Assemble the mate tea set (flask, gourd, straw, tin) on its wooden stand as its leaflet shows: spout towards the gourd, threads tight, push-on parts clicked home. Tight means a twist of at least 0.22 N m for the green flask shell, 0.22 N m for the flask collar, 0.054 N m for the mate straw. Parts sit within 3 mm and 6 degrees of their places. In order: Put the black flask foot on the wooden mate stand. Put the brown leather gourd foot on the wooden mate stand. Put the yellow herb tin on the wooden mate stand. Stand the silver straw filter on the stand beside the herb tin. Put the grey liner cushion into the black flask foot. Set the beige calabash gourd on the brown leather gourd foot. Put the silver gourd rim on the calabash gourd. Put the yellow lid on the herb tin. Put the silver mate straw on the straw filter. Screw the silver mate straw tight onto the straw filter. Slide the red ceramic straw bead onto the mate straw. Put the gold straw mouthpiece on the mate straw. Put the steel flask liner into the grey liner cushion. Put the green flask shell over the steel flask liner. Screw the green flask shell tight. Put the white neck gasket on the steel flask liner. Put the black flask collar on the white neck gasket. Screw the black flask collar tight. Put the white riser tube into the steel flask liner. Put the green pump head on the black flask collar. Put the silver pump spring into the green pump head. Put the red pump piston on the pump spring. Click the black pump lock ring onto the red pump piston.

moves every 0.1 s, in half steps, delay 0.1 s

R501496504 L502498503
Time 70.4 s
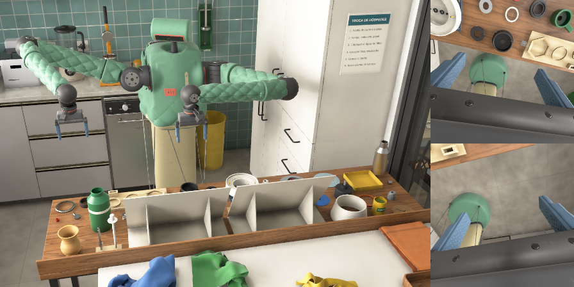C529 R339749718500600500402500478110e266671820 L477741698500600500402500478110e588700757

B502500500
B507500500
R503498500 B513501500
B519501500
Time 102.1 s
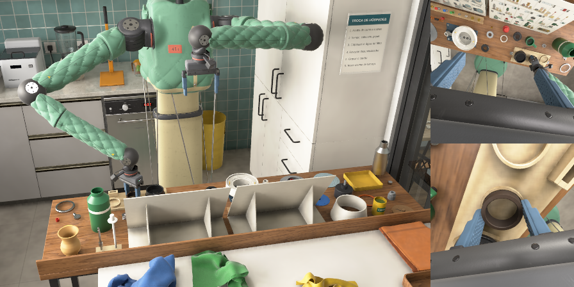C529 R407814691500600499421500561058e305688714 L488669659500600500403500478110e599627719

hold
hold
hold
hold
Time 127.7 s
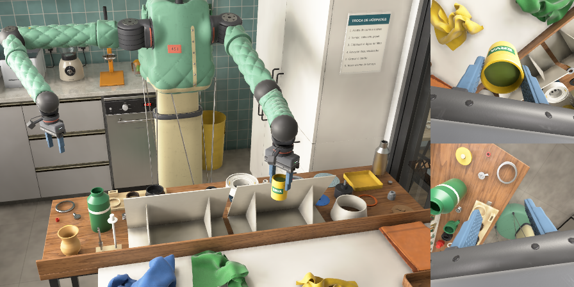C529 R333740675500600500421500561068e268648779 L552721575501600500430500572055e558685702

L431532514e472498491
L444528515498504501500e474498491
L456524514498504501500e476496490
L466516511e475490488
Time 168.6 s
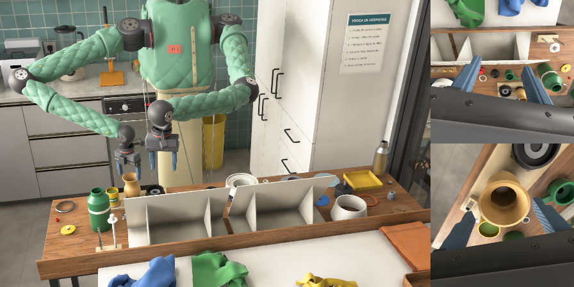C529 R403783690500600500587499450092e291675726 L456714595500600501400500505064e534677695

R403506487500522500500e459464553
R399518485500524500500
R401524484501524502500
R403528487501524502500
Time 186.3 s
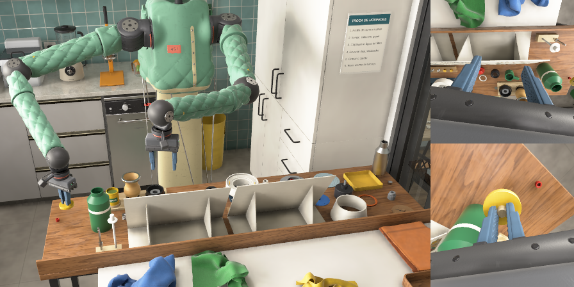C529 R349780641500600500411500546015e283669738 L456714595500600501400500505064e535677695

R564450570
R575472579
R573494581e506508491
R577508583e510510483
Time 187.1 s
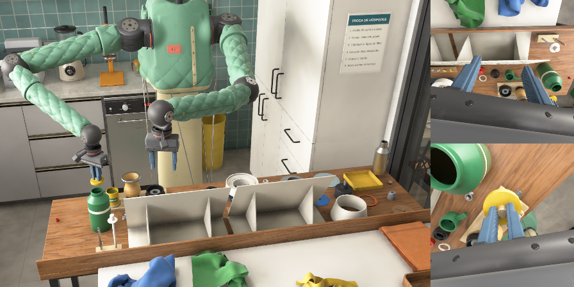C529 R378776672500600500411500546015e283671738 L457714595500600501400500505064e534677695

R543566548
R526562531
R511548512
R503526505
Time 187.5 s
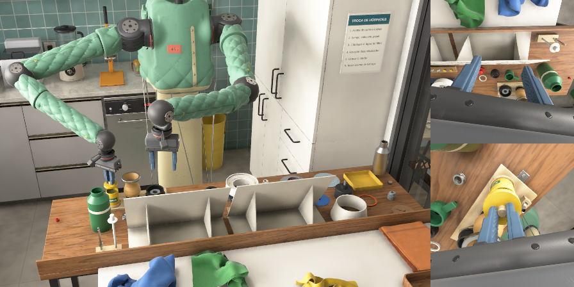C529 R385790681500600500411500546015e287678735 L456714595500600501400500505064e534677695

hold
hold
hold
hold
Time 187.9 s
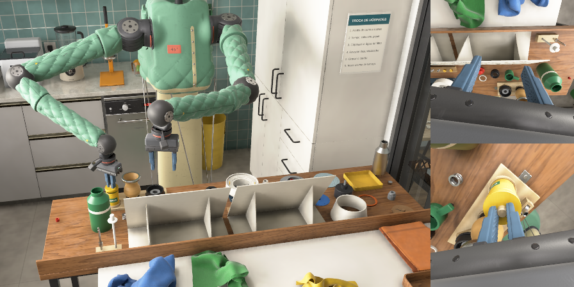C529 R386792681500600500411500546015e287679735 L456714595500600500400500505064e534677695

R501504502
R501510502
R501512502
R502512503
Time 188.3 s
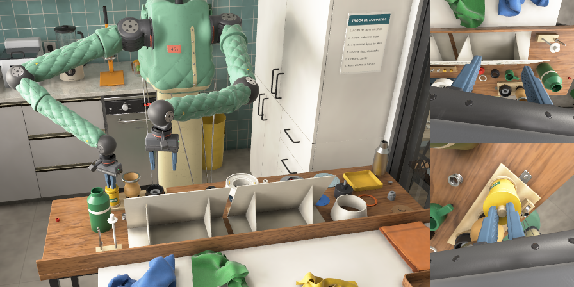C529 R386794681500600500411500546015e287680734 L457714595500600501400500505064e534677695

R501512504
R501512504
R502514503
R502510503
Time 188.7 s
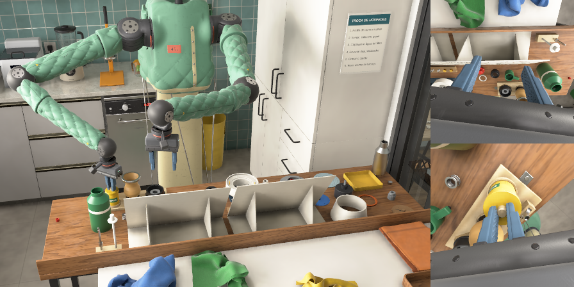C529 R385797681500600500411500546015e288681734 L456714595500600500400500505064e534677695

R502510503
hold
hold
R501502502
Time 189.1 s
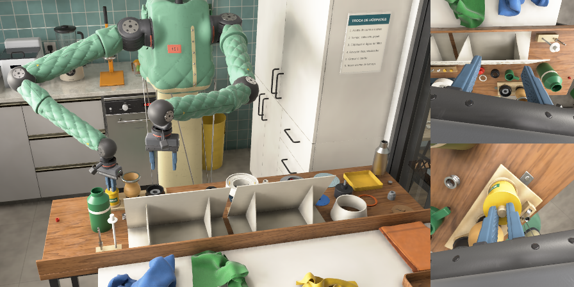C529 R386797681500600500411500546015e288681734 L457714595500600500400500505064e534677695

R501498502500500500510
R502496503500500500509e506500488
R502496503
hold
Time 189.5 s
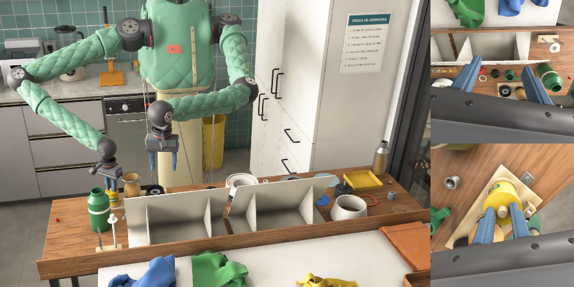C529 R385797681500600500411500546024e288680733 L456715594500600501400500505064e534678695

hold
hold
hold
hold
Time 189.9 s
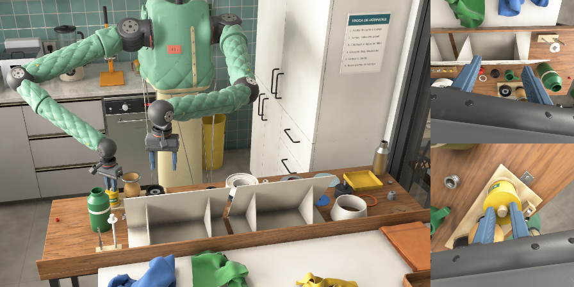C529 R386797681500600500411500546024e288680734 L457714595500600500400500505064e534678695

R501466502500506500500
R502432499500514500500
R502414489500524500500
R503410481500534500503
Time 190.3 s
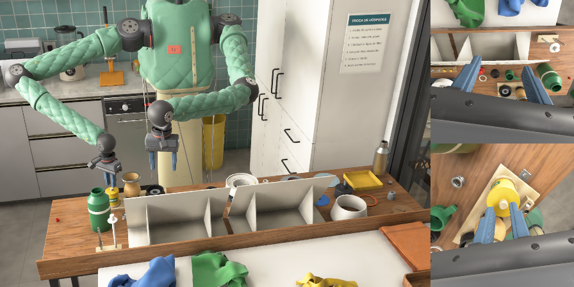C529 R386786680501600500416500555024e286676736 L456714595500600501400500505064e534678695

R504414461500538500500
R504424443501538502500
R506442425501538502500e519500465
R506456415500538500500e528502453
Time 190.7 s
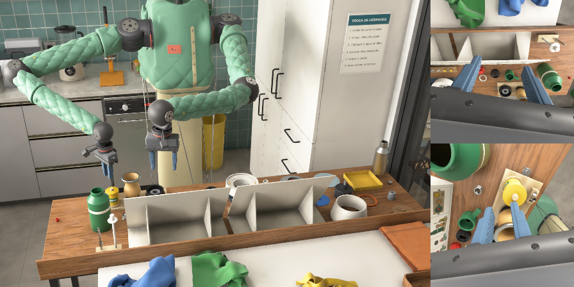C529 R386770668500600500435500576027e286673733 L457714595500600500400500505064e534677695

R507472409500538500500
R506484408500536500500
R506494408498536501500
R506498408498538501500
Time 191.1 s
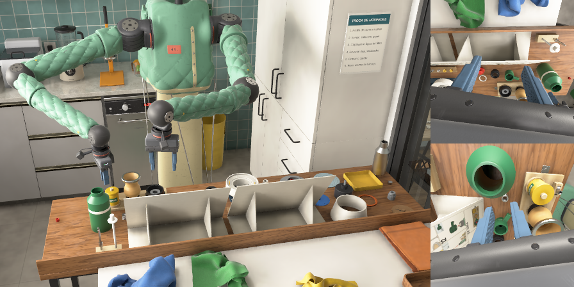C529 R387767647500600501459500591027e293675724 L456715594500600501400500505064e534678695

R508500407498538501500
R508502404498538501500e555526439
R508504407498536501500e556524441
R507504405498538501500e559526442
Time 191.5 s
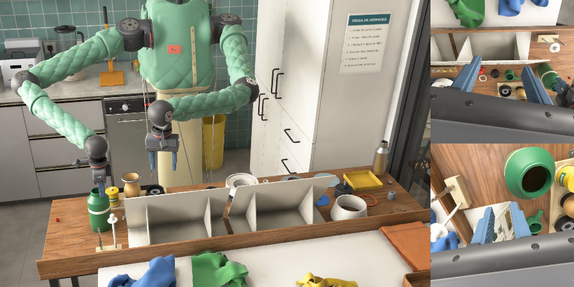C529 R389768626500600501485499599027e302680714 L456714595500600500400500505064e534677695

R505506406498538501500e564530441
R506506408498538501500e568528440
R506512408498538501500
R506518415497534500500
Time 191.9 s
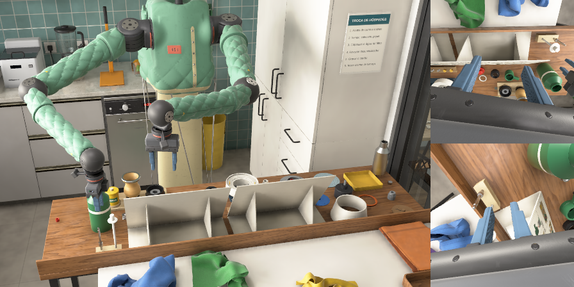C529 R390770606500600501514499599027e313684703 L456714595500600501400500505064e535678695

R506522435497528500500
R504522461498520501500
R501514484498512501500
hold
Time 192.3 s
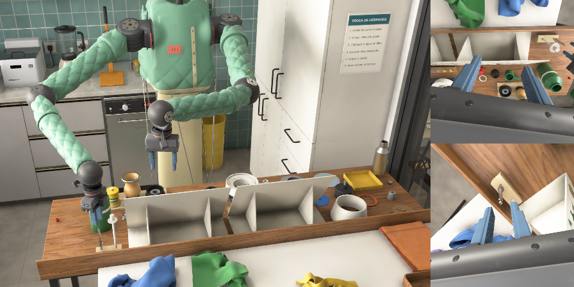C529 R391775595500600501530499595027e321688698 L456715594500600501400500505064e535678695

R501498504
hold
R504500502
R503516500
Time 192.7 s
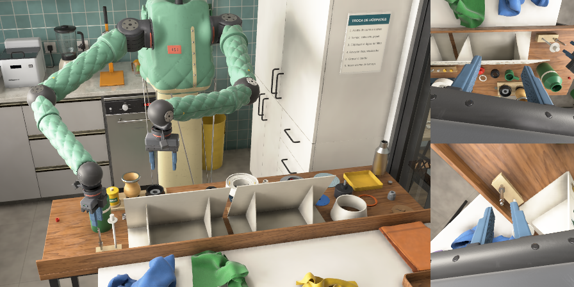C529 R391775595500600500530500595027e321688698 L456714595500600500400500505064e535678695

R503534500
R501548502e535526483
R501552502
R501546504498498501500
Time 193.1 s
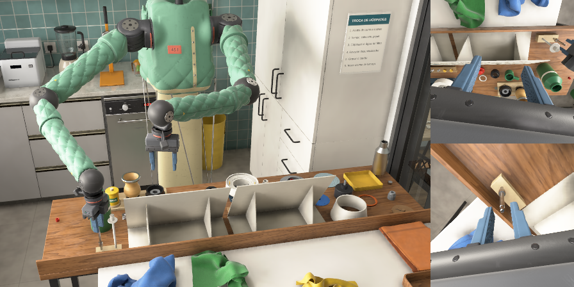C529 R391786595500600500530500595027e324692698 L457715595500600501400500505064e535678695

R501534504
R502522503
R502514503
hold
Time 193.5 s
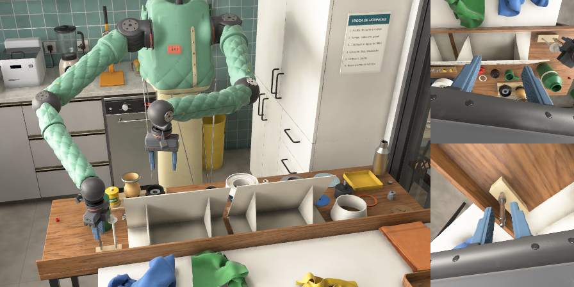C529 R391792595500600500529500596027e325695698 L456714595500600500400500505064e535678695

R501500502
hold
R501496502500500500474
hold
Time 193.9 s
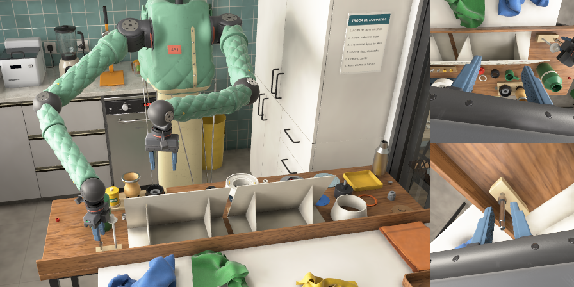C529 R391793595500600500529500596027e326695698 L456714595500600501400500505064e535678695

hold
hold
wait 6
R501494504
hold
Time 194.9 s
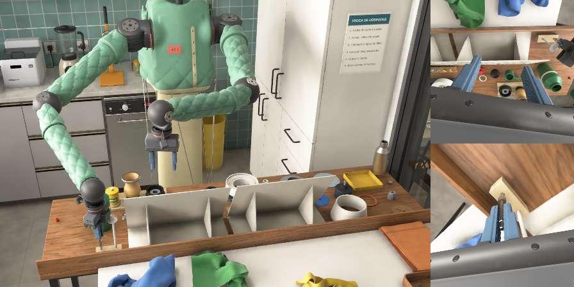C529 R391792595500600500529500596007e325695698 L456714595500600501400500505064e535678695

hold
hold
R502464503
R502432503500498500500
R500408503500482500500e498468490
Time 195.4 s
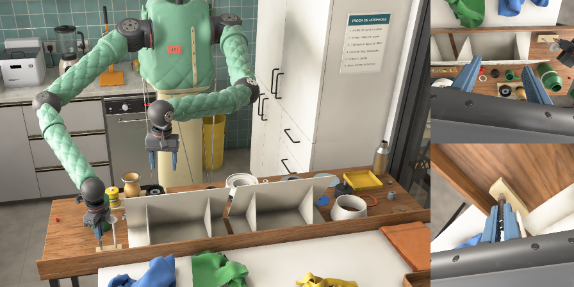C529 R391788595500600499529501596007e323692698 L456715594500600501400500505064e535678695

R501398504500462500500e496460488
R501392512501442502500e495460489
R502392520503426500500e491462494
R500394534502418499500e481462504
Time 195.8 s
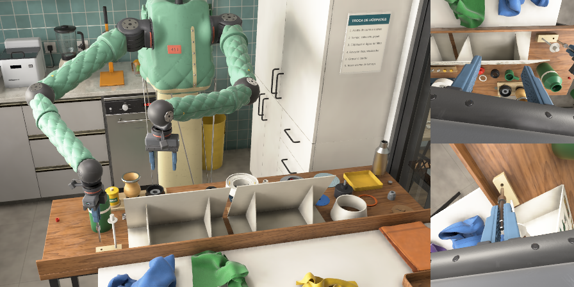C529 R391767597500600499496501600007e317682699 L456714595500600500400500505064e535678695

R498400550500416500500e472462512
R495414569501414502500e466466521
R494428585503416500500e462472529
R494444599503414500500e459476536
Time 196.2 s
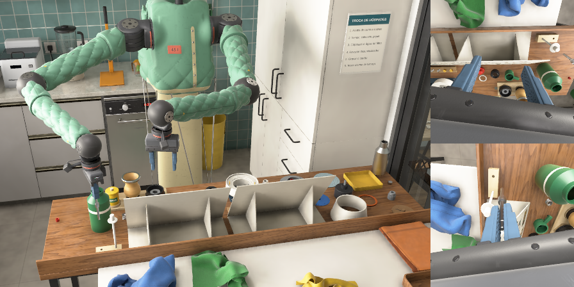C529 R390748608500600499438500578007e306672707 L456714595500600501400500505064e535678695

R493460605502416499500e458482541
R493476609502416499500e457486547
R493486612503416500500e462486544
R494492614501414502500
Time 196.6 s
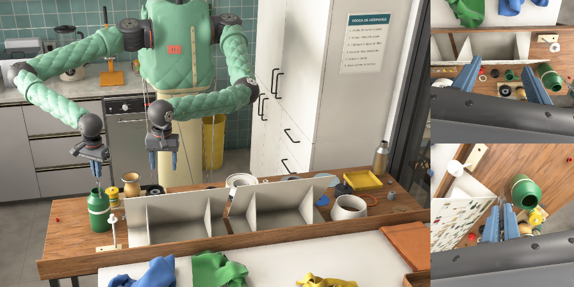C529 R388741630500600500404500527007e295667719 L456714595500600501400500505064e535678695

R495492611500416500500
R494494614502416499500
R494494614503416500500
R493494612503416500500
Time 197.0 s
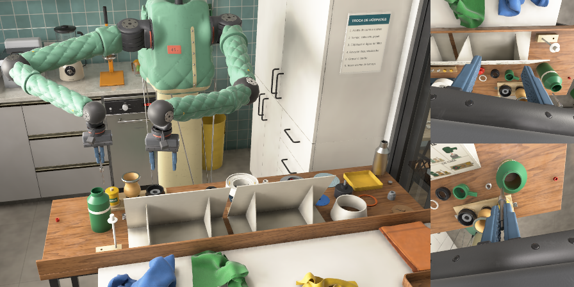C529 R386739654500600499406500465007e285663732 L456714595500600501400500505064e535678695

R493500612501416502500
R493512612500416500500
R494524607502416499500
R492542601503416500500
